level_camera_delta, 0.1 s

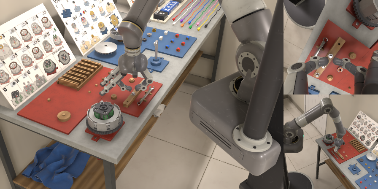R -28 812 1075, 0 100 0, -100 0 -6, 11, tips 0 -18 158, 30 125 157, 0 16 160, -30 125 157. Base. Camera 862, 0 61 79, 100 -1 0

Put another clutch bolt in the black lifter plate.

R500511500500501500501t500500500i500499500m500500500r500500500 B500500500
